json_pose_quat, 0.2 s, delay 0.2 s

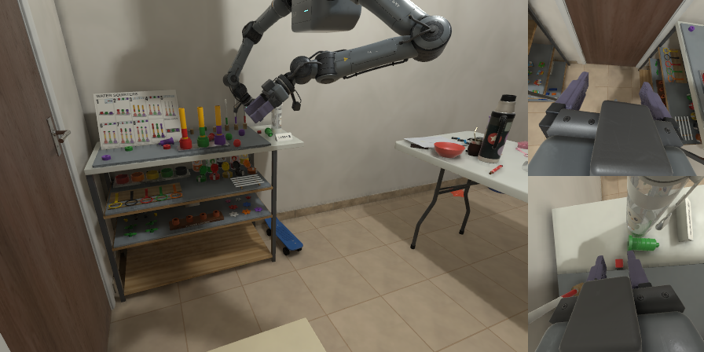R 154 -489 920, -57 -12 -81, -20 98 0, 40. L 357 320 1123, 78 0 -62, 0 -100 0, 94. Base. Camera 539 1242 1326, -21 -89 -41, -97 23 0
{"right": {"position": [0.154, -0.489, 0.920], "rotation": [0.302, 0.094, -0.948, 0.032], "gripper": 0.040}, "left": {"position": [0.357, 0.320, 1.123], "rotation": [0.000, -0.901, 0.000, -0.434], "gripper": 0.094}, "base": [0.000, 0.000, 0.000]}

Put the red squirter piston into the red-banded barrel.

{"right": {"position": [0.151, -0.490, 0.883], "rotation": [0.307, 0.031, -0.951, 0.010]}}
